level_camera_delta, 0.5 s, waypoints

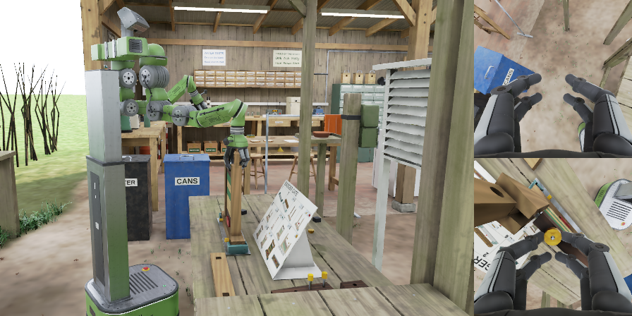R 2 335 1617, 0 100 0, -83 0 56, 22, tips 19 -19 147, 18 19 147, -18 10 144, -18 -10 144. L -229 155 2643, 37 82 44, 48 23 -85, 37, tips 18 27 147, 18 -26 146, -18 -26 146, -18 26 146. Base. Camera 1364, 0 18 98, 100 -1 0

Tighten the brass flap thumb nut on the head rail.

R494500502501459500501t500499499i500501500m500502501r500498501 L500500500500500500499t500499500i500501500m500501500r500500500 B500500500
